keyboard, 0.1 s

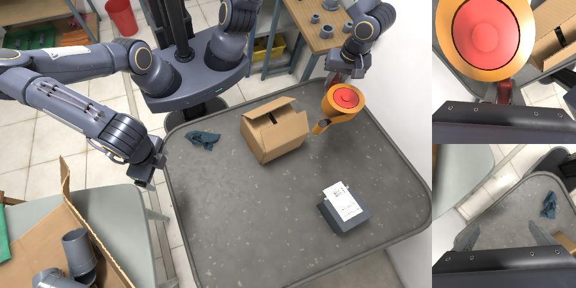R -197 603 190, 0 100 1, 25 -1 97, 100. L 356 611 480, 0 100 1, -97 0 26, 22. Base. Camera 867, -5 91 40, 100 5 0

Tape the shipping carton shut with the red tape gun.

R> a2 r3 s3 L> a10 r5 s5 e8 x22
